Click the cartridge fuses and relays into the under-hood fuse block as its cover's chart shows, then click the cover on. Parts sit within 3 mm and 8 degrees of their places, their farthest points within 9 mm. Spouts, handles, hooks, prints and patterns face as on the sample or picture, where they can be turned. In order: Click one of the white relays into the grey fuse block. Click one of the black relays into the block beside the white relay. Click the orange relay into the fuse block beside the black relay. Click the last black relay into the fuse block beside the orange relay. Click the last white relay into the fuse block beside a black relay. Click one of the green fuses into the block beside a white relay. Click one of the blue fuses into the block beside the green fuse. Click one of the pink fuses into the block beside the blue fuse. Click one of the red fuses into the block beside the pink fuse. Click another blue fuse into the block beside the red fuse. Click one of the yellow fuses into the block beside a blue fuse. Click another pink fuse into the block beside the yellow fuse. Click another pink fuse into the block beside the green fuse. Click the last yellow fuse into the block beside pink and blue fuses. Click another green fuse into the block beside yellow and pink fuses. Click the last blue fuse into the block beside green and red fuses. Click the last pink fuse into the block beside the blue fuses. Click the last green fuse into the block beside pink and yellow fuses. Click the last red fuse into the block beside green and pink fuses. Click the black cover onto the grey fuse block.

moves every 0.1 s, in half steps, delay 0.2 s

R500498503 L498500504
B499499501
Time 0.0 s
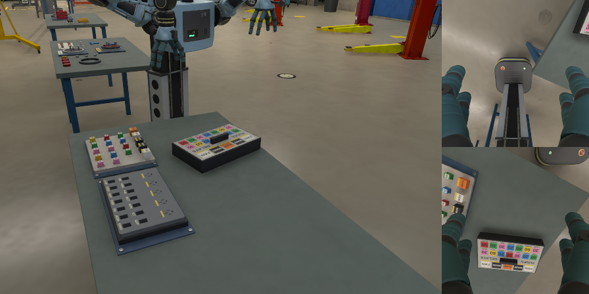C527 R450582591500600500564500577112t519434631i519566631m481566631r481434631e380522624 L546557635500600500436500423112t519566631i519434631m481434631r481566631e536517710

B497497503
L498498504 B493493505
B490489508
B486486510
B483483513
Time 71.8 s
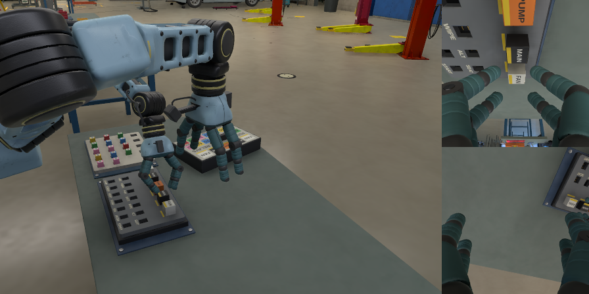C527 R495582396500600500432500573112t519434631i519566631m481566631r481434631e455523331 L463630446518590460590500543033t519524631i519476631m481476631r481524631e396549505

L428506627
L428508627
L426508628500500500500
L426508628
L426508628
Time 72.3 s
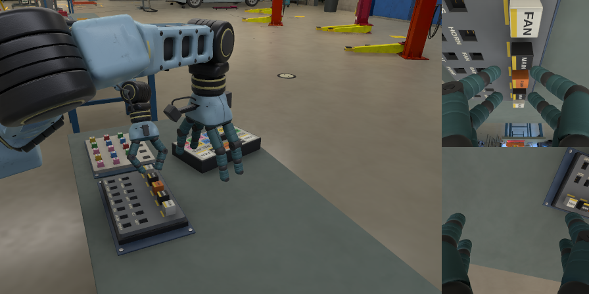C527 R496582396500600500432500573112t519434631i519566631m481566631r481434631e455523331 L448631474519590460590500543033t519524631i519476631m481476631r481524631e375548525

L427508630
L426508628
L429510626500500500500e410514526
L433512621e420512518
L437516610e438512512
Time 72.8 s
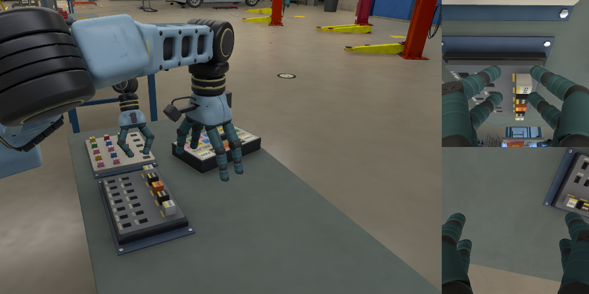C527 R495582396500600500432500573112t519434631i519566631m481566631r481434631e455523331 L435632497519590460590500543033t519524631i519476631m481476631r481524631e358550533

L444522596500500500500
L454524578
L463526563
L474522544
hold
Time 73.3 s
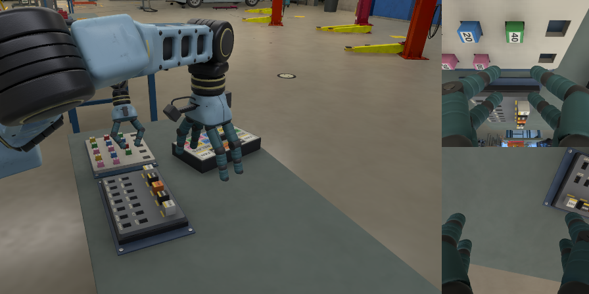C527 R495582396500600500432500573112t519434631i519566631m481566631r481434631e455523331 L423637518520589459590500543033t519524631i519476631m481476631r481524631e343554536

hold
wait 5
L499500498
hold
hold
L499508498
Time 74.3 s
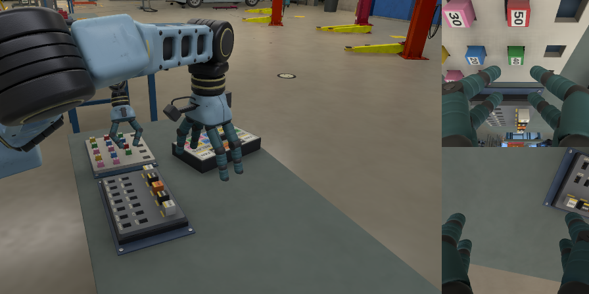C527 R495582396500600500432500573112t519434631i519566631m481566631r481434631e455523331 L421638521519589460590500543033t519524631i519476631m481476631r481524631e342555536

L499516498
L500524500
L500524500
L499522498
L499516498
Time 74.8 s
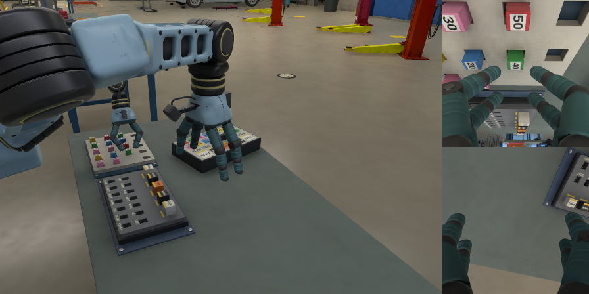C527 R495582396500600500432500573112t519434631i519566631m481566631r481434631e455523331 L422642521519589460590500543033t519524631i519476631m481476631r481524631e344556536

L497510500
hold
hold
hold
hold
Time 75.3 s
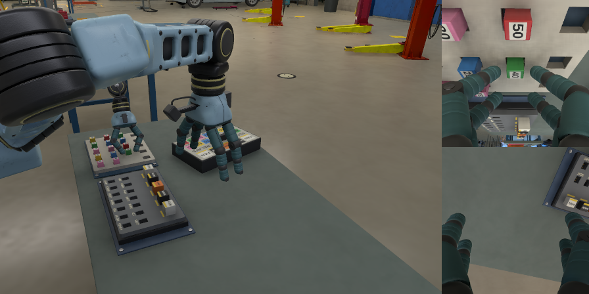C527 R495582396500600500432500573112t519434631i519566631m481566631r481434631e455523331 L421644521519589460590500543033t519524631i519476631m481476631r481524631e344557535

Lt500494499i500510500m500510500r500490500
Lt500494499
Lt500495500i500506500m500504500r500495500
Lt500496500i500504500m500504500r500496500
Lt500496500
Lt500499500i500501500m500501500r500499500
Lt500497499i500505498m500505498r500495498
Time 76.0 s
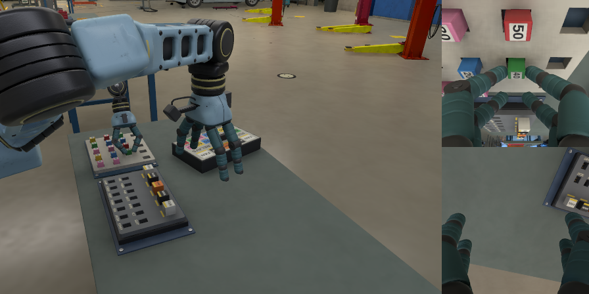C527 R495582396500600500432500573112t519434631i519566631m481566631r481434631e455523331 L421644521519589460590500543017t519517631i519484631m481484631r481515631e344557535

Lt500495498i500511496m500509496r500490496
Lt500493497i500513495m500512495r500488495
Lm500509497
L499488498t500492497r500494498
L499470498t500492498i500512496
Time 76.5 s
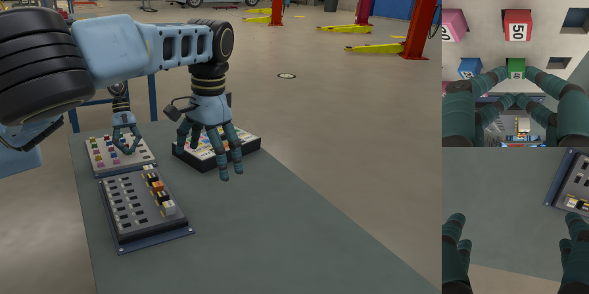C527 R495582396500600500432500573112t519434631i519566631m481566631r481434631e455523331 L421644521519589460590500543014t519516630i519486630m481493627r481506628e344557535

L499448493
L502426480
L505422455
L511432422e506462498
L517454394e520464497
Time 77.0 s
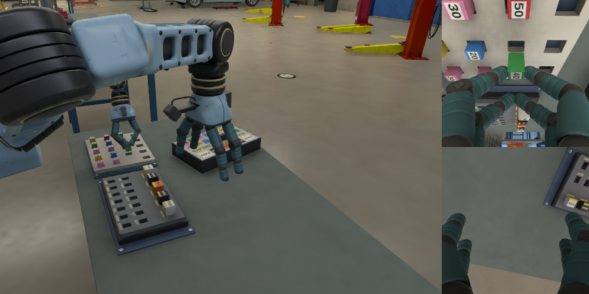C527 R495582396500600500432500573112t519434631i519566631m481566631r481434631e455523331 L422635519520590460590500543014t519516631i519486631m481493628r481506628e342554536

L521476376
L520490368
L522496367
L518500373
L517504381
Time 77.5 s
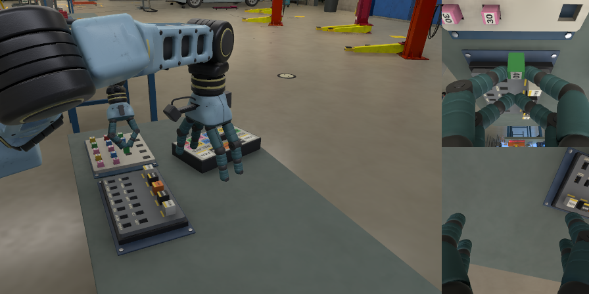C527 R495582396500600500432500573112t519434631i519566631m481566631r481434631e455523331 L427628495519590460590500543014t519516631i519486631m481493628r481506628e349547535

L514512396
L511520414
L508530440
L502536465
L500532484
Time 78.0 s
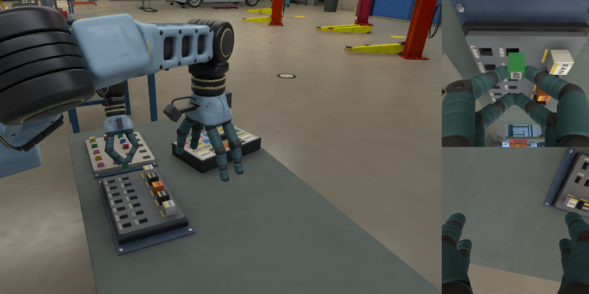C527 R496582396500600500432500573112t519434631i519566631m481566631r481434631e455523331 L430631475519590460590500543014t519516631i519486631m481493628r481506628e362546531

hold
hold
L497502500
hold
hold
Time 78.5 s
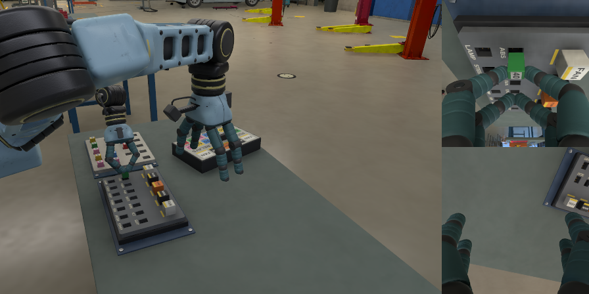C527 R496582396500600500432500573112t519434631i519566631m481566631r481434631e455523331 L431635473519589460590500543014t519516631i519486631m481493628r481506628e364548531

L497502500
L496504501500502500500
L496508501
L496510501
L497510500
L497510500
hold
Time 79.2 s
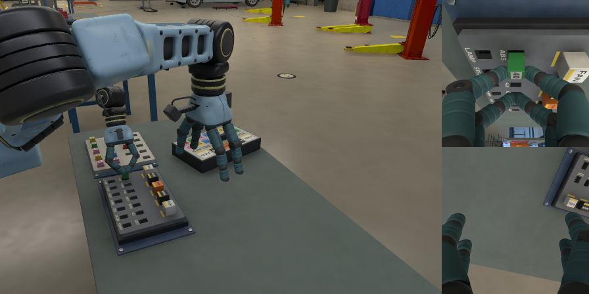C527 R496582396500600500432500573112t519434631i519566631m481566631r481434631e455523331 L431637473519589460591500542014t519516631i519486631m481493628r481506628e364549531

L497504500
hold
hold
L498504501t500485493i500525487m500516491r500484491
L498508501t500474485i500539473m500530478r500471478
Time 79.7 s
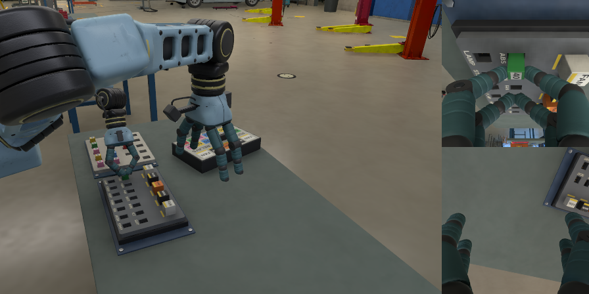C527 R495582396500600500432500573112t519434631i519566631m481566631r481434631e455523331 L431638473519590460591500542014t519516631i519486631m481493628r481506628e365549531

L500514500t500469480i500545463m500536469r500465469
L500520500r500465469
L502526499t500470482i500546462m500535469e512510496
L500528500e512510496
L501526502i500545462
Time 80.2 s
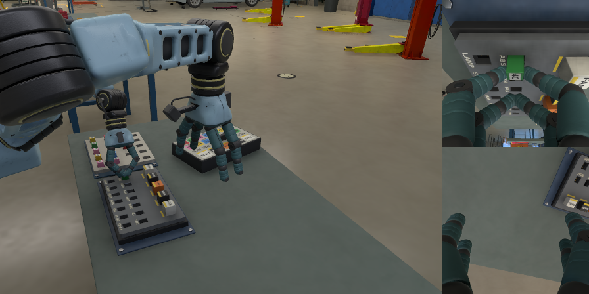C527 R495582396500600500432500573112t519434631i519566631m481566631r481434631e455523331 L431639473519590460591500542011t519514629i519486630m481495627r481504627e365550530

L500518500
L498508501
L497498503
L497496503
hold
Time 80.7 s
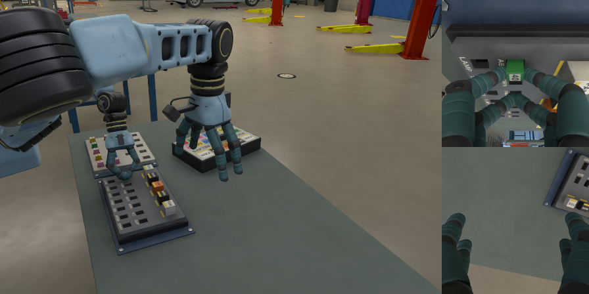C527 R495582396500600500432500573112t519434631i519566631m481566631r481434631e455523331 L431640473518590460591500542011t518513629i519486630m481495627r481504627e366550530

hold
hold
L498498501
hold
L498498501500500500500t500483492i500527485m500520487r500480487
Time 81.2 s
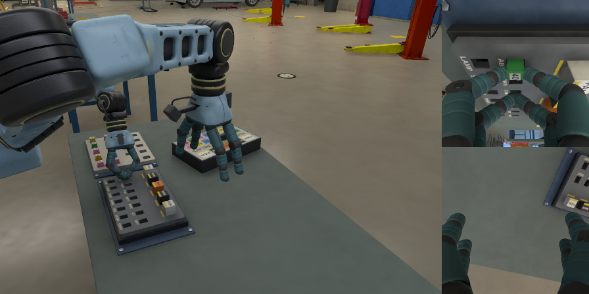C527 R495582396500600500432500573112t519434631i519566631m481566631r481434631e455523331 L431640473519589459591500542012t519514629i519486630m481495627r481504627e366550530

Lt500501500i500501500m500499500r500499500
Lt500502500i500498500m500498500r500502500
Lt500504500i500497500m500496500r500504500
Lt500504500i500497500m500497500r500504500
Li500498499
Lt500499500
Lt500500501i500498500m500493502r500508502
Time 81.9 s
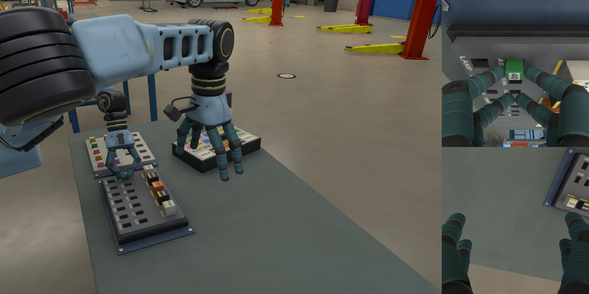C527 R496582396500600500432500573112t519434631i519566631m481566631r481434631e455523331 L431640473518590459591500542022t519519629i519481631m481490628r481509628e366550530

Lt500501501m500491502r500510502
Lt500503501m500491502r500510502
L496488501t500503501m500493502r500507502
L496470501i500499500
L488456514
L479450538
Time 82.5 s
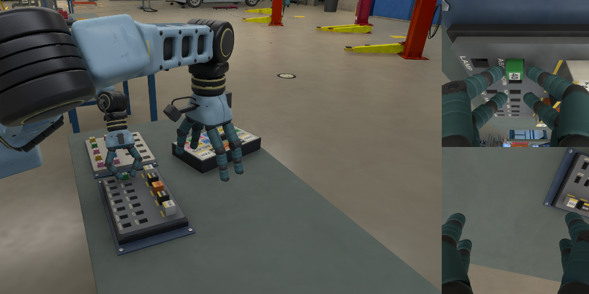C527 R496582396500600500432500573112t519434631i519566631m481566631r481434631e455523331 L431640473518590459591500542025t519520630i519479631m481481630r481519630e366550530

L464458567m500499500r500501500
L453476594
L444494609
L442506616
L442512613500500500500e411514510
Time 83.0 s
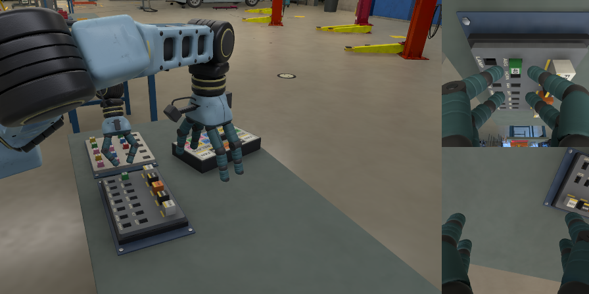C527 R496582396500600500432500573112t519434631i519566631m481566631r481434631e455523331 L426632482519589460591500542026t519521631i519479631m481479631r481521631e355547533

L443516608e424514504
L449520597e437514502
L455524585e456516499
L464526570
L470526555
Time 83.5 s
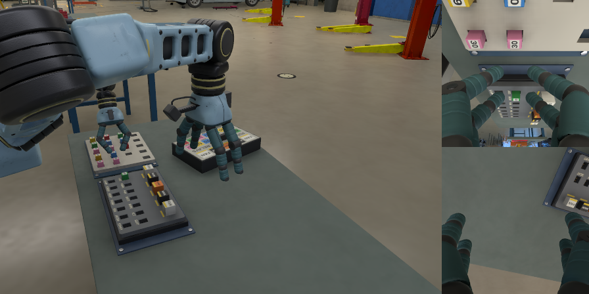C527 R495582396500600500432500573112t519434631i519566631m481566631r481434631e455523331 L414634506519589459591500542026t519521631i519479631m481479631r481521631e335551535

L477520539
L486512521
hold
L497502503
hold
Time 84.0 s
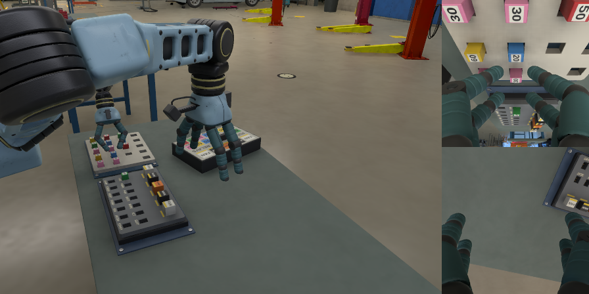C527 R495582396500600500432500573112t519434631i519566631m481566631r481434631e455523331 L410638515519589459591500542026t519521631i519479631m481479631r481521631e332553535

hold
L500508500
L498516501
L498522501499498498500e501518502
L498524501e501522502
L498522501e502520499
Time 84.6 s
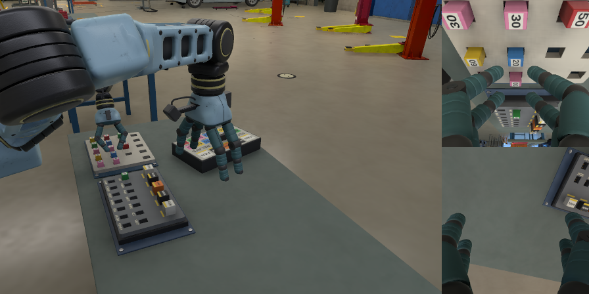C527 R495582396500600500432500573112t519434631i519566631m481566631r481434631e455523331 L410640516519589459591500542026t519521631i519479631m481479631r481521631e332554535

L499516498e503512500
L499510498e503506500
Le503502500
hold
hold
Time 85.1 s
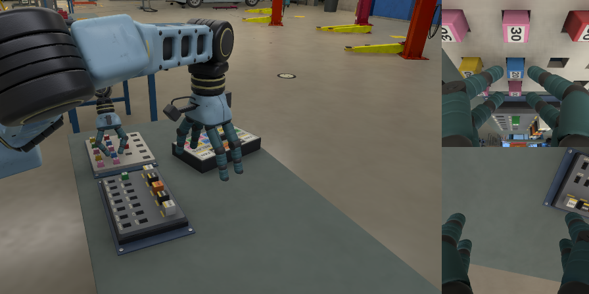C527 R495582396500600500432500573112t519434631i519566631m481566631r481434631e455523331 L410644516520589459590500543026t519521631i519479631m481479631r481521631e332556535

Lt500495500i500504500m500505500r500495500
hold
Lt500495500
Lt500496500i500504500m500504500r500496500
Lt500499500i500501500m500501500r500499500
Lt500496498i500506498m500506498r500494498
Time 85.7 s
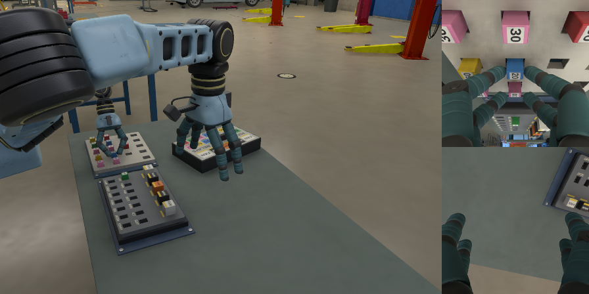C527 R495582396500600500432500573112t519434631i519566631m481566631r481434631e455523331 L410644516520589459590500543018t519516631i519482631m481483631r481517631e333556535

Lt500493497i500510496m500510496r500490496
Lt500492497i500513495m500512495r500488495
L497496500
L497482500m500505498r500495498
L499462498t500493498
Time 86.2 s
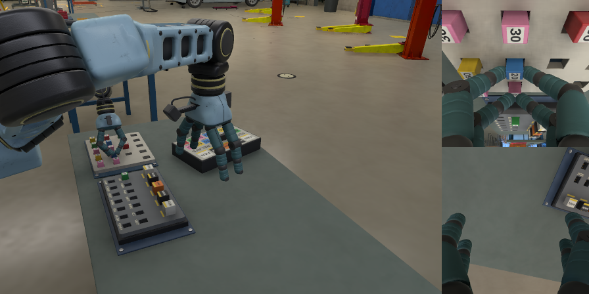C527 R495582396500600500432500573112t519434631i519566631m481566631r481434631e455523331 L410644516520589459590500543014t519514630i519484630m481493627r481507627e333556535

L504438489r500497499
L508422475
L523426448
L536442420
L548464397
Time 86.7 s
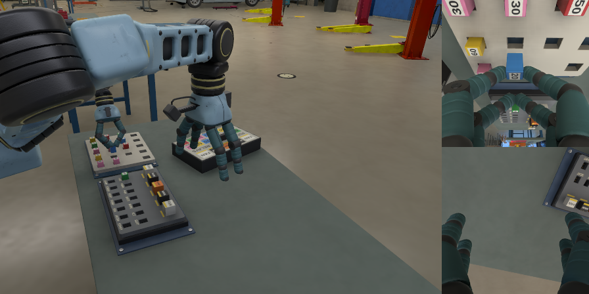C527 R495582396500600500432500573112t519434631i519566631m481566631r481434631e455523331 L411633512520589459590499543014t519514630i519484630m481493627r481507627e330552535

L552482386
L553492381
L553498381e595484493
L552498379
L551500382
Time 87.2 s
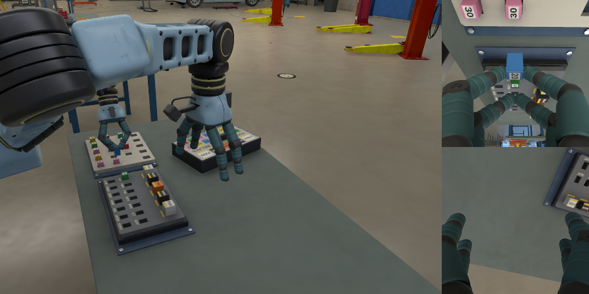C527 R495582396500600500432500573112t519434631i519566631m481566631r481434631e455523331 L422628491519589460590500543014t519514630i519484630m481493627r481507627e344549535

L548504390
L544508401
L535516418
L528526436
L517532461
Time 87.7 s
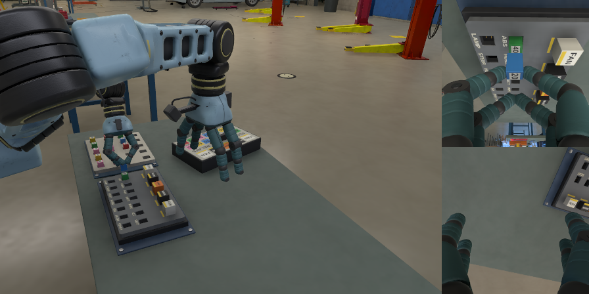C527 R496582396500600500432500573112t519434631i519566631m481566631r481434631e455523331 L431629471519589460590500543014t519514630i519484630m481493627r481507627e361547532

L507534479
L501526492
hold
hold
hold
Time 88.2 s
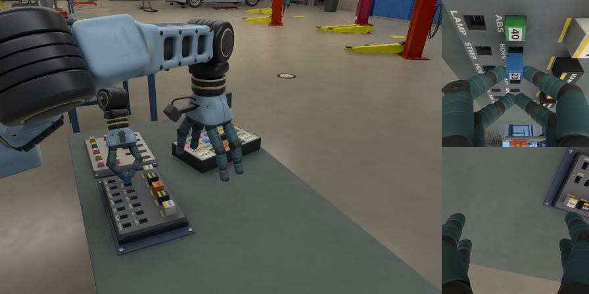C527 R495582396500600500432500573112t519434631i519566631m481566631r481434631e455523331 L435635464520589459590500543014t519514630i519484630m481493627r481507627e370550528

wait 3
L496500501
hold
hold
L497502503
L497504505
L497508505
L497510503
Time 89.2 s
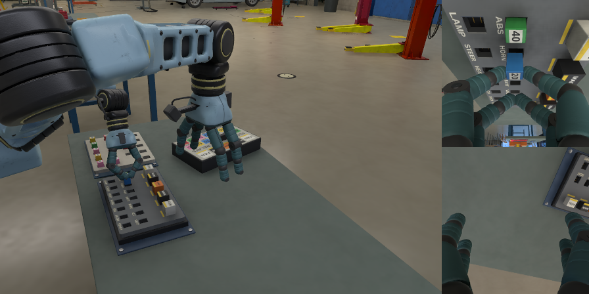C527 R496582396500600500432500573112t519434631i519566631m481566631r481434631e455523331 L435636465520589459590500543014t519514630i519484630m481493627r481507627e370551528

L498512501
L497510500
L497506500
L497504500
hold
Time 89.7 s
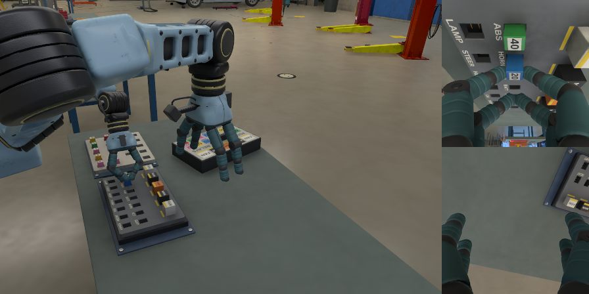C527 R496582396500600500432500573112t519434631i519566631m481566631r481434631e455523331 L435638465520589459590500543014t519514630i519484630m481493627r481507627e370552528

hold
hold
L497504500t500484493i500524489m500515492r500485492
L499506498t500474485i500538475m500529479r500471479
L500514500t500469479i500545465m500535470r500465470
L502520499t500470480
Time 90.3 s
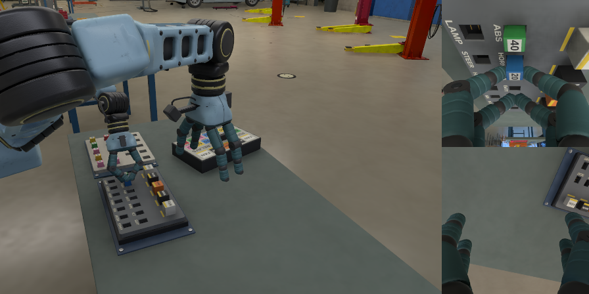C527 R495582396500600500432500573112t519434631i519566631m481566631r481434631e455523331 L435638465520589459590500543013t518514630i519484630m481495627r481506627e370552528

L502524499t500470481i500546463
L502526499t500471482i500546464
L500524500
hold
L498508501
